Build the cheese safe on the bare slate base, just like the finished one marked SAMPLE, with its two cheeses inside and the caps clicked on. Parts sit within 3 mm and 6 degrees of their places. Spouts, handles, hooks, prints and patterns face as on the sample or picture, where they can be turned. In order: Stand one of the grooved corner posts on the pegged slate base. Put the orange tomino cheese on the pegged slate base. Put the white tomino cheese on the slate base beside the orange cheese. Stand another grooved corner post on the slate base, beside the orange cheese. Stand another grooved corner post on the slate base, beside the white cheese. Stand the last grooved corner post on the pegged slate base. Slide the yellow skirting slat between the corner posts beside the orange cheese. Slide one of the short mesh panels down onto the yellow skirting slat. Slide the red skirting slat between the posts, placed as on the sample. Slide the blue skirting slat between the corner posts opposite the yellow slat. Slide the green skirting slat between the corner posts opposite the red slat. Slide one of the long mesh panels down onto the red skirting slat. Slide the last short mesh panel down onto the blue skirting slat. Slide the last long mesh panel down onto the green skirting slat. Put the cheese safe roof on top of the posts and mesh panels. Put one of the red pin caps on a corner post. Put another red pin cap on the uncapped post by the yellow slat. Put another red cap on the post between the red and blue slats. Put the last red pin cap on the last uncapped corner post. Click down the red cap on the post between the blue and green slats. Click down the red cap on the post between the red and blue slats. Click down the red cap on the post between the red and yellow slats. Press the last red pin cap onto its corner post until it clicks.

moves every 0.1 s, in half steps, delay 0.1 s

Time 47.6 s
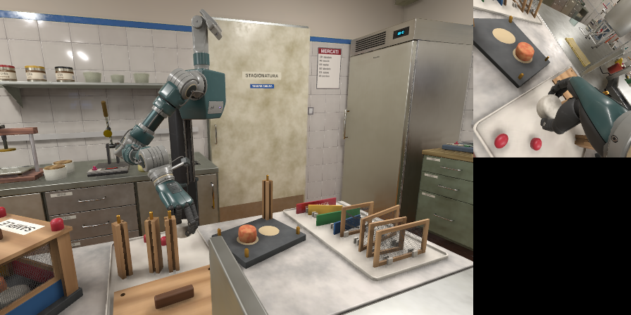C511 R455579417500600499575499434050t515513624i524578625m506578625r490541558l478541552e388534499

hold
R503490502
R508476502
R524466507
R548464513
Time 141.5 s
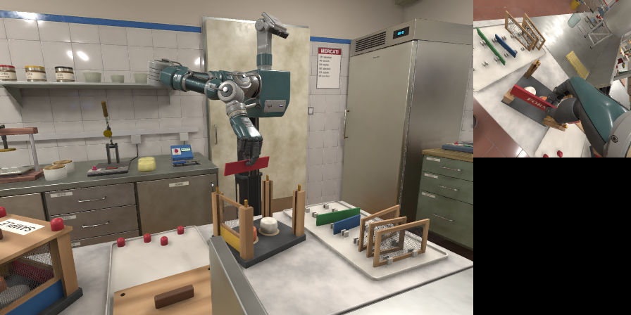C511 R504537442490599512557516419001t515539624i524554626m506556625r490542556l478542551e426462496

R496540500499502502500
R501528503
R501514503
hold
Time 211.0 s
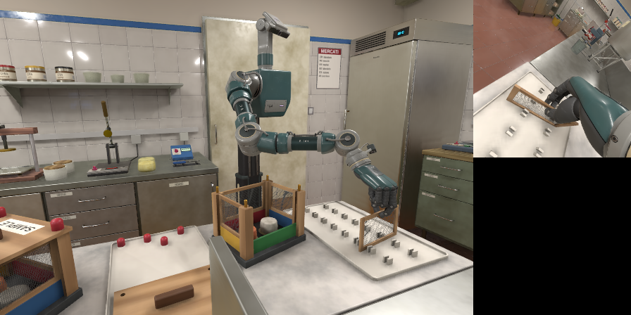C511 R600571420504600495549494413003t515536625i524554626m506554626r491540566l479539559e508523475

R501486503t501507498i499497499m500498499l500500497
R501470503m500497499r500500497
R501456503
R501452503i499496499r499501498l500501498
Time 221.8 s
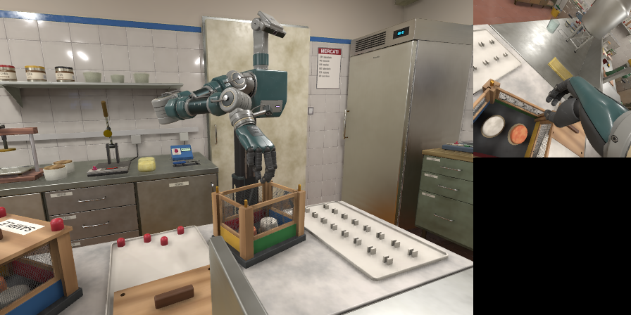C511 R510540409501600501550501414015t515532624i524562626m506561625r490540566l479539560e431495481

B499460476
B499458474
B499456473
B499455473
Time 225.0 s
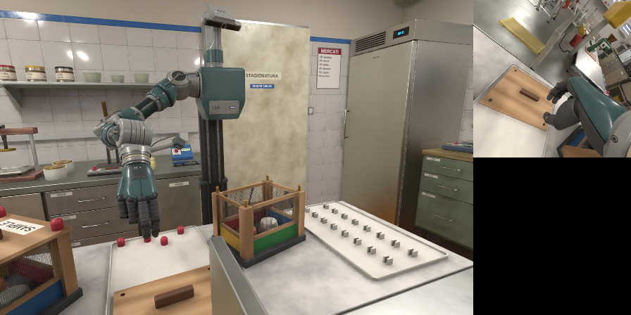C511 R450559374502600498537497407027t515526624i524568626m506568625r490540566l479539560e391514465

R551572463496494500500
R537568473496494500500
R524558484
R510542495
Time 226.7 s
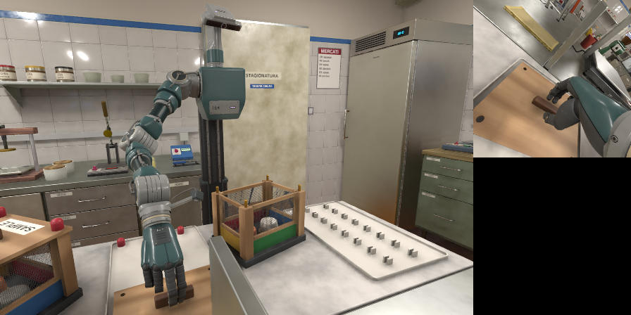C511 R462588363504600494541493409027t515526624i524568626m506568625r490540566l479539560e413523460

hold
hold
Rt500502500i500497500m500497500
Rt500505500i500494500m500495500
Rm500495500
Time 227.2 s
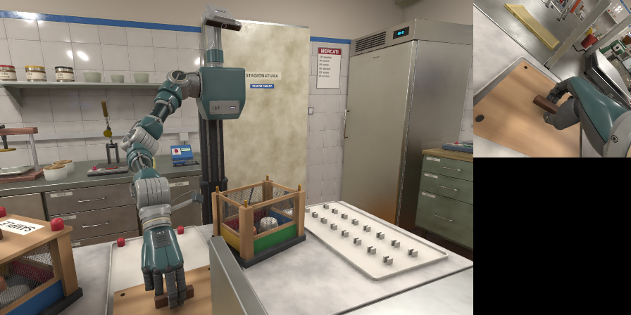C511 R462589363504600494541493409026t515526624i524567626m506567625r490540566l479539560e413524460

Rt500504500i500494500m500494500
Rt500503500i500494500m500494500
Rt500503500i500494500m500494500
Rt501500500i500498499m500499499
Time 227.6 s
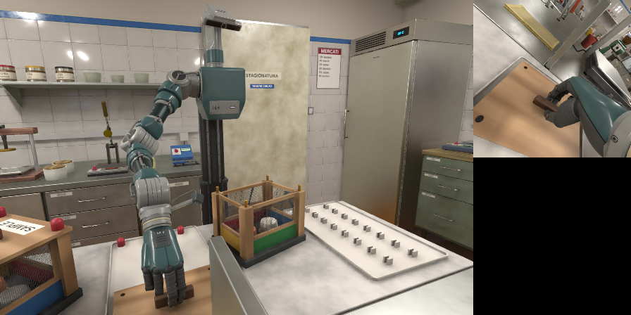C511 R462589363504600494541493409014t515531624i524560626m506560626r490540566l479539560e413524460

Rt501506498i499497498m500498498r500500499l500500499
R501500505t501513496i499495498m500496497r500500497l500500497
Rt501515496i499494498m500494498l501500497
R502496504i499493498r500500497
R501484503m499493497r500500497l501501497
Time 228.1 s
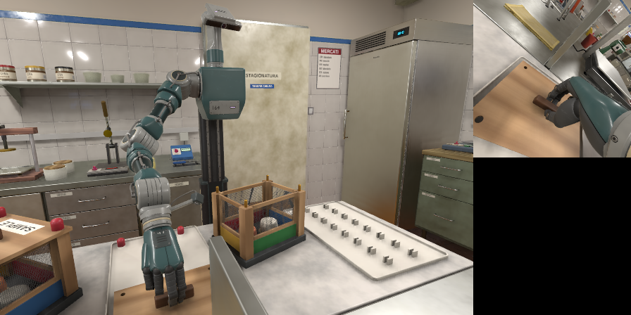C511 R462589364504600494541493409012t515532624i524559626m507559625r490540564l479539557e413524460

R501470503i498492497m499493497
R501454503r500500497
R502446504r500500497l500500498
R502454504
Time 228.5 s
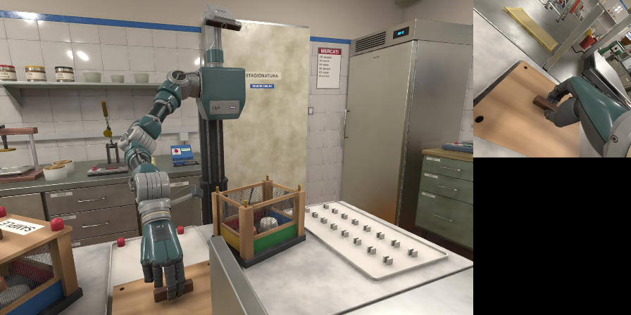C511 R462584364504600494541493409012t515532624i523558625m506559625r490540561l479540555e411523460

R501470503t502514495i499493498r500501497l500500498
hold
R503494502
Rr499501499l500501499e500494496
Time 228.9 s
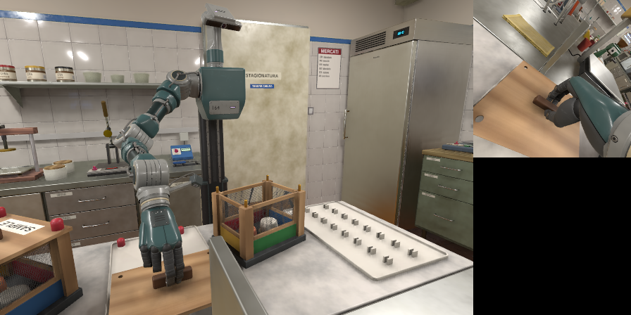C511 R462578364504600494541493409012t515532624i523559626m506559625r490540557l479540552e409521460

hold
hold
R500480504t501514496m500494498r500502499l500501499
R501462505
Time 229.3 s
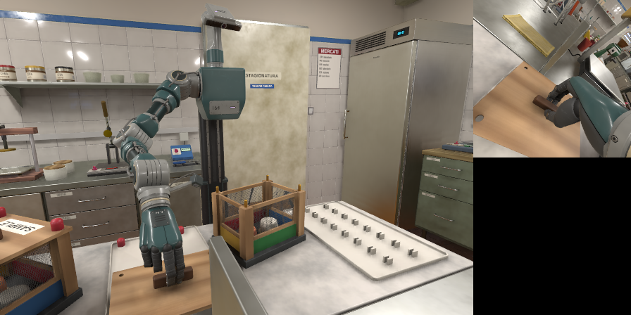C511 R462578363504600494541493409012t515532624i523559626m506559625r490541557l478541551e409521460

R504438505500498500500
R508422510500496500500
R512408514500496500500
R518402525500494500500
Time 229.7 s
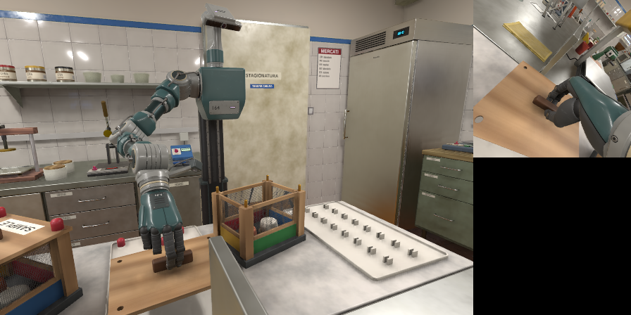C511 R463567364504600494542493410012t515532624i523559626m506559626r490543556l478542551e405518459

R528402535500494500500
R537410548500494500500
R546424558501494498500e489482495
R553438567501494498500
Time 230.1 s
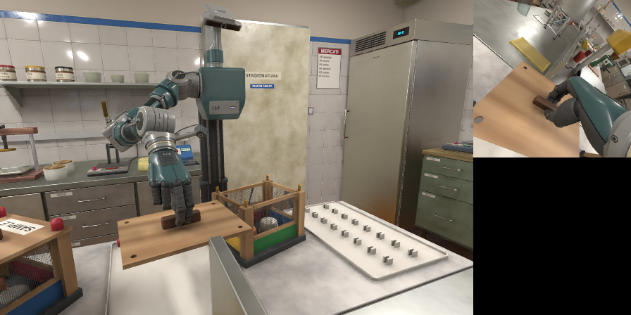C511 R468547371504600494546493412012t515532624i523559626m506559626r490543556l478542551e401513458

R559454576502492501500
R563470580502492501500
R566482584501494498500
R566492584501494498500
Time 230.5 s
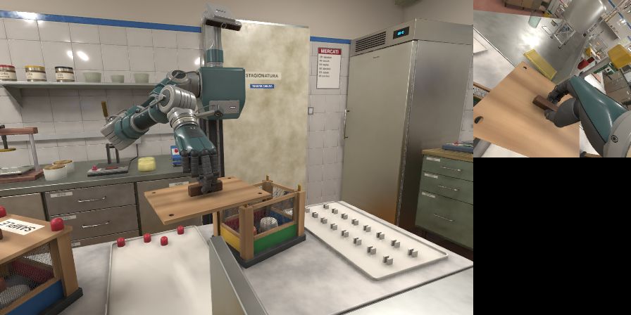C511 R480537387504600494551493414012t515532624i523559626m506559626r490543556l478542551e401513458

R566498584500492500500
R566502584502492501500
R568502585503494499500
R566504584500494500500
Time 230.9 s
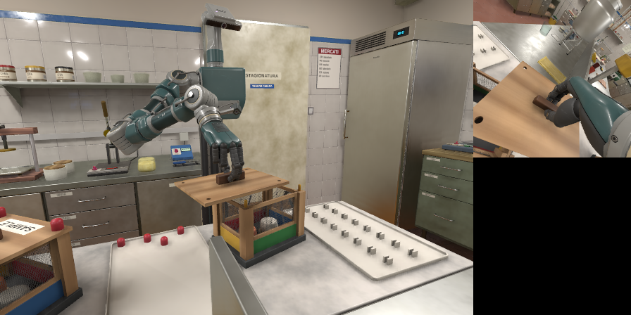C511 R493536405505600495555493417012t515532624i523559626m506559626r490543556l478542551e405517459

R562506582500494500500e535520500
R557510576e535518500
R545512560500496500500
R534514544
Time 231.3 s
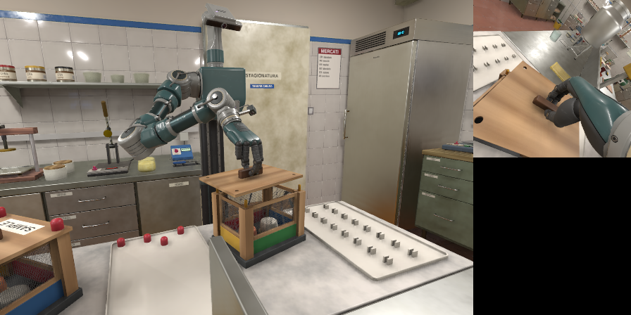C511 R506538422506600496558493419012t515532624i523559626m506559626r490543556l478542551e413522459

R518516525
R507514511
R502508504
R501502503
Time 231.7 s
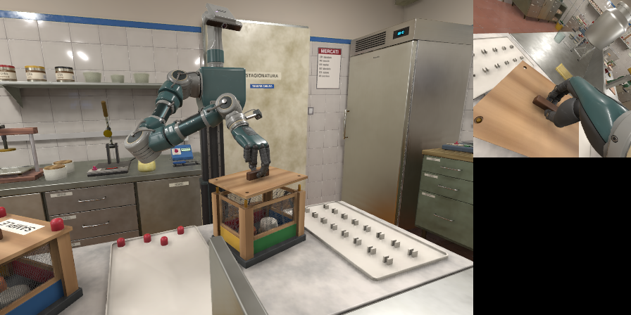C511 R511542427506600496559493419012t515532624i523559626m506559626r490543556l478542551e416525460

hold
hold
hold
hold
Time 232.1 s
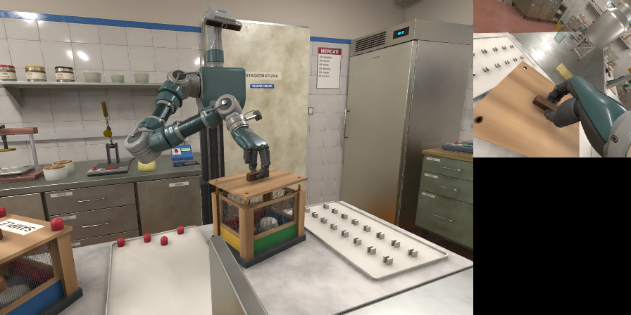C511 R511542427506600496559493419012t515532624i523559626m506559626r490543556l478542551e416525460

hold
R502504504499502502500
R502510504497504501500
R501510505497504501500
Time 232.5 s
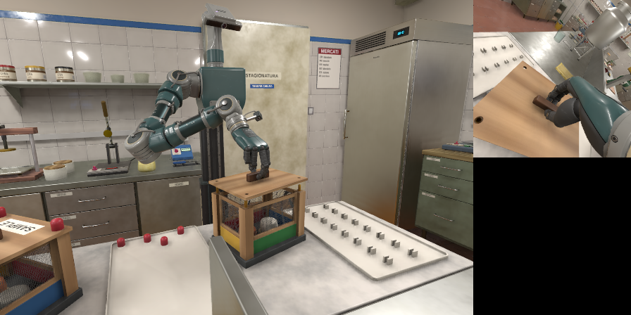C511 R511543427505600495558493419012t515532624i523559626m506559626r490543556l478542551e416525461

R501506505497502501500
R502506504497502501500
R501508503
R501510503
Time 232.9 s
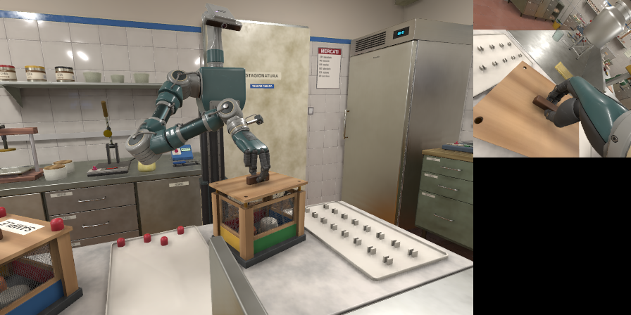C511 R511545428505600493556492418012t515532624i523559626m506559626r490543556l478542551e417526462

R501510503
R501506503
Ri499493498m499493497
hold
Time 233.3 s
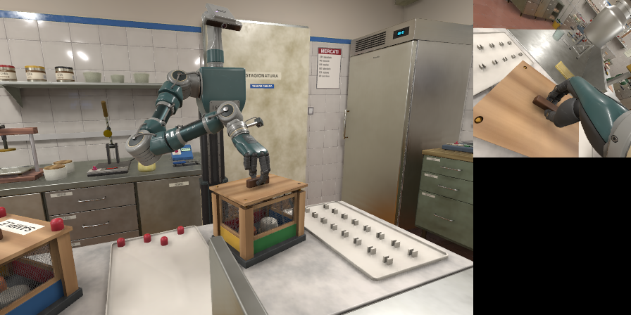C511 R511547428505600493556492418012t515532624i523559626m506559626r490543556l478542551e416527463

hold
R502504504499500502500
R502512504500500504500
R502512504
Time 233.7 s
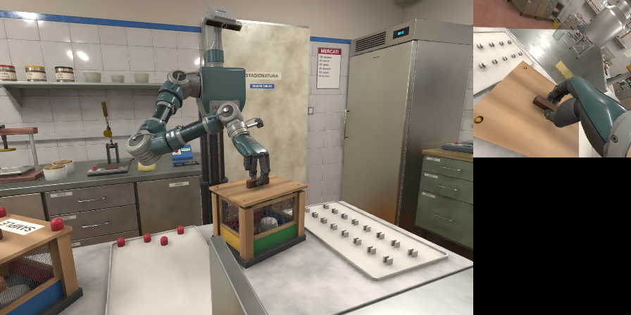C511 R511548428504600493557492418012t515532624i524559626m506559626r490543556l478542551e416527463

R502510504t501510497i499495498m500495497
R502506504t500503499i500498499m500498499
R501502503t500499500i500501500m500501500
R501500503t500499500i500502500m500501500
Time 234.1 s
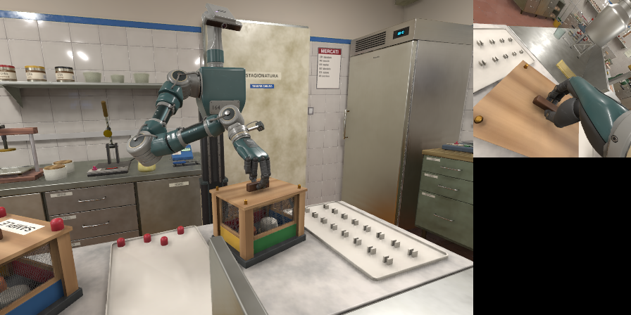C511 R511550428503600493557493418013t515531624i524559626m506560626r490543556l478542551e416528463

Rt500499500i500502500m500502500
Rt500498500i500503500m500503500
Rt500495500i500506500m500506500r500499501l500499501
Rr500499502
Rt500499500i500503500m500503500r500498506l500499504
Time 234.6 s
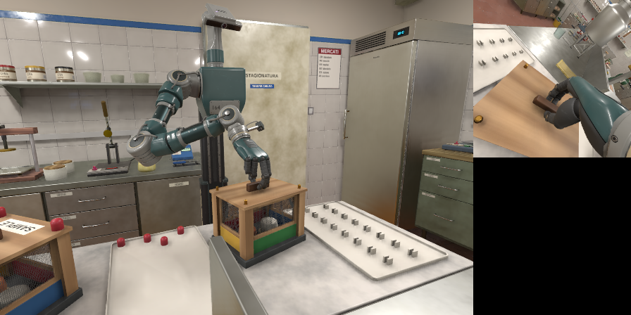C511 R511550428503600493557493418022t514528624i524564626m506565626r490542556l478541551e416528463

R502496504r500499504l501499504
R502482504r500498504l501499506
R501468503t501498500i500502500m500502500r500498503
R493464503t500496500i500504500m500504500r500499503l500499504
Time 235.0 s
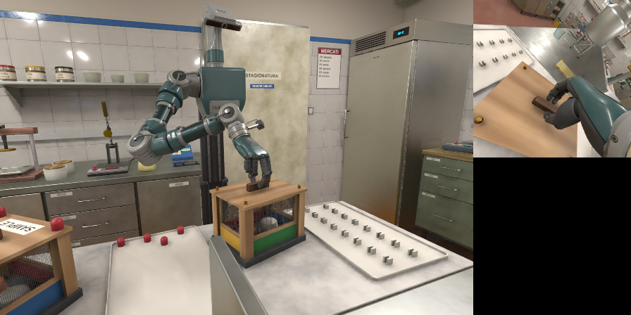C511 R511548428503600493557493418024t515527624i524566626m506566626r490540562l479540557e417528463

R480470506l500500502
R455478513t500498500r500500502
R431484517r500500502
R409488522r500501501
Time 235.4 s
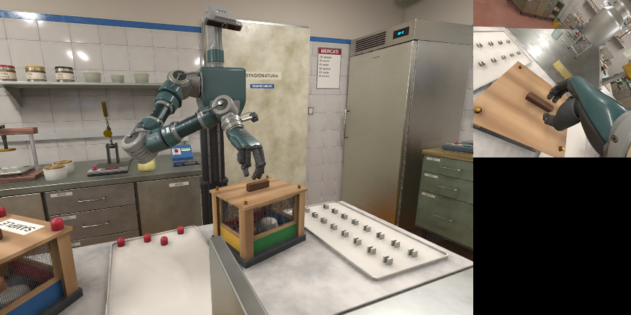C511 R504542429503600493557493418032t515524624i524570626m506570626r490539565l478539559e413525462

R398490525r500501501e390464531
R393494526502496501500
R394498525502490501500
R394508525503484502500
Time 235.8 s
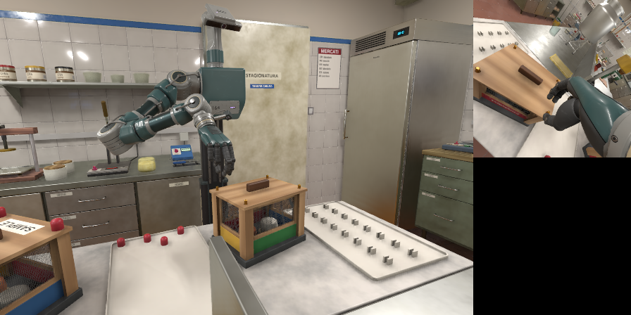C511 R481541434503600493558493419032t515524624i524570626m506570626r490540566l478539559e390518469

R397518524503476502500
R405538522503472502500
R413558520503472502500
R430578516503474502500
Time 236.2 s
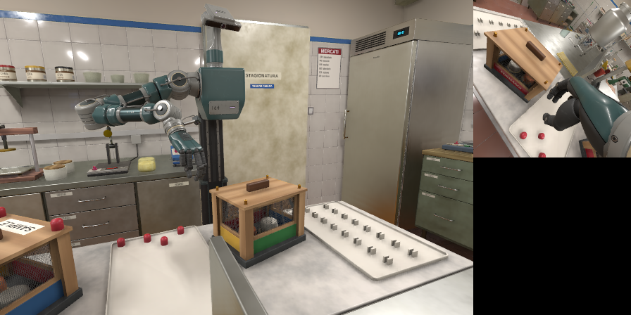C511 R460547438502600496572495431032t515524624i524570626m506570626r490540566l478539559e365497484

R446592512503474502500
R463602510503472502500
R474602508503472502500
R487592506502478501500
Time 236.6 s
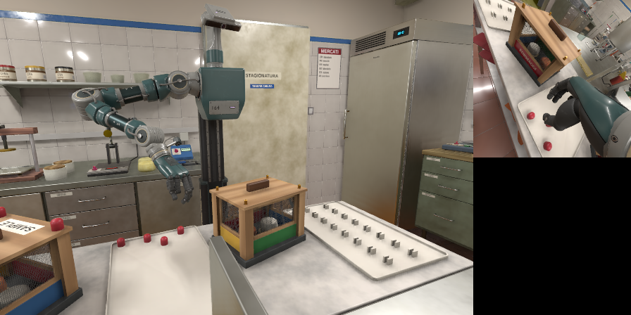C511 R449567440501600499585498447032t515524624i524570626m506570626r490540566l478539559e360488489

R495578504502484501500
R500556504
R502532504499498502500
R501514505
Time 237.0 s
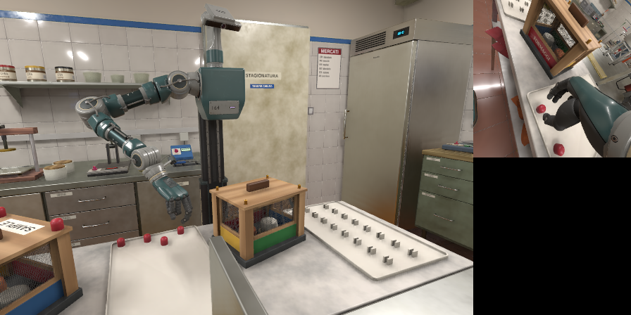C511 R447582440501600500589499455032t515524624i524570626m506570626r490540566l478539559e362496488

hold
hold
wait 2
R503508502
R505518503500498500500
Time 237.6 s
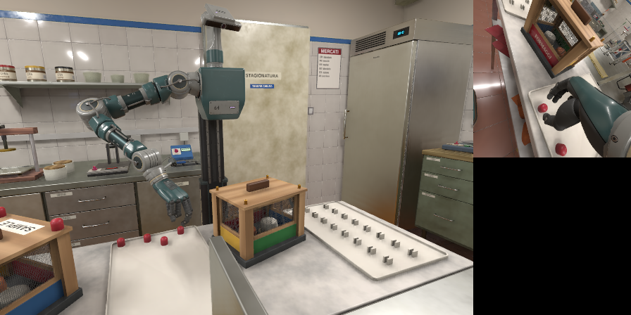C511 R447584441501600500589500455032t515524624i524570626m506570626r490540566l478539559e363498489

R505524503
R503524502
R502520504
R502516504
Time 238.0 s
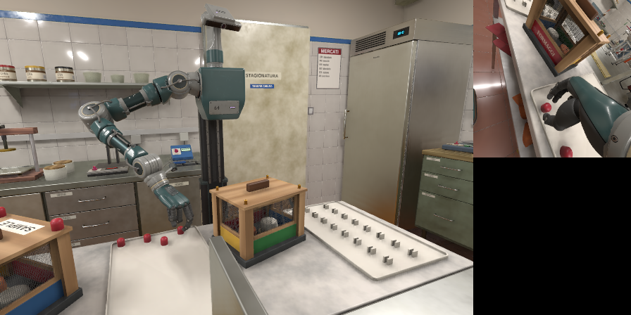C511 R448589441501600500590499456032t515524624i524570626m506570626r490540566l478539559e364501488

R502508504
hold
hold
Rt500505500i500494499m500494499
hold
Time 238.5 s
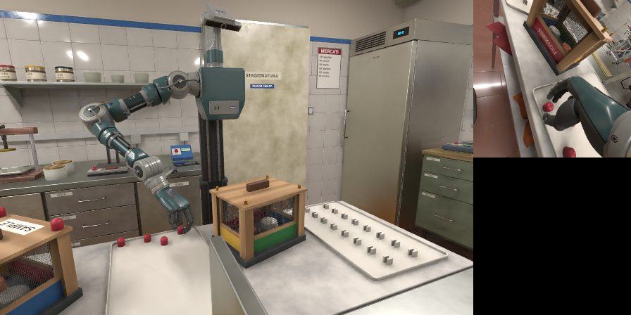C511 R448590441501600500590499456032t515524624i524570626m506570626r490540566l478539559e365503489

Ri500494500m500494500
Rt500504500i500496500m500495500
Rt500504500i500496500m500496500
Rt500504500i500495500m500495500
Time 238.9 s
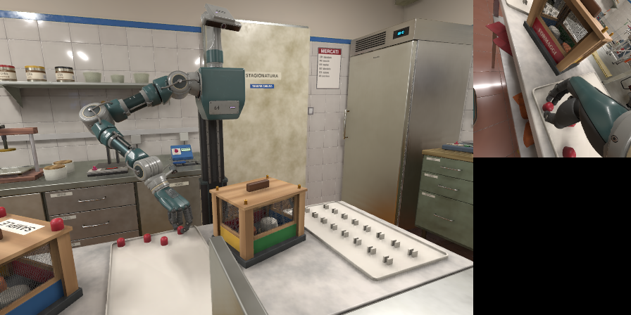C511 R448590441501600500590499456019t515529624i524563625m506562625r490540566l478539559e365503489

Rt500499500i500498500m501500500
Rt501505499m500498499
Rt501511497i499497499m500496498r500500497l501500498
Rt502516495i499495498m499494497
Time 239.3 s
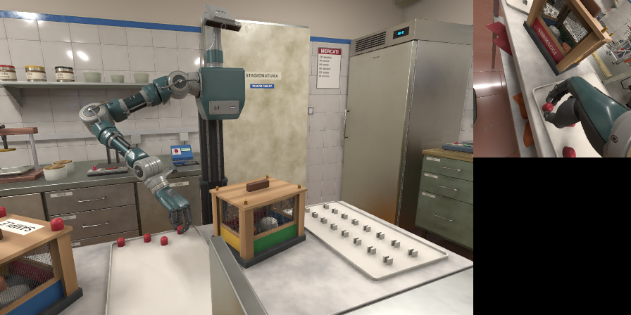C511 R448590441501600500590500456017t515530625i524561626m506561625r490540566l478539559e365502489

R502492504t501514496i499494498r500500497l501500497
R502478504t501514496i499492497m500492497r500500497
R501464503r500500497l500500498
R502454501r500500497l500500498
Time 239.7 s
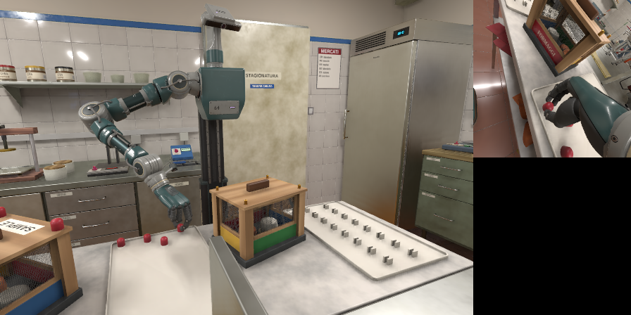C511 R448587441501600500590500456014t515532624i524561625m506561625r490540562l479540556e364501489

R503456502i498493498r500500497l500500498
R503468502
R501482503r500501497l500501498
R502492504
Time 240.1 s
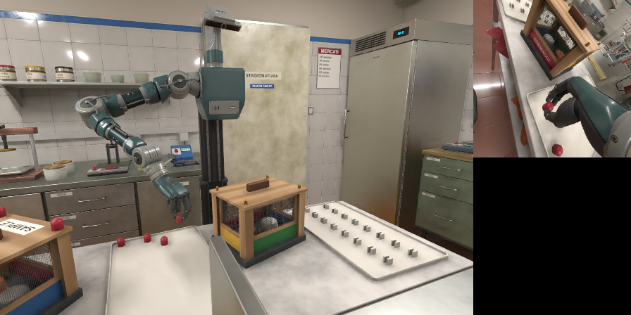C511 R448580441501600500590500456015t515531624i524561625m507561625r490540559l479540554e362496488

hold
Rr499501499l500501498
hold
R501490503
R502474501r500502499
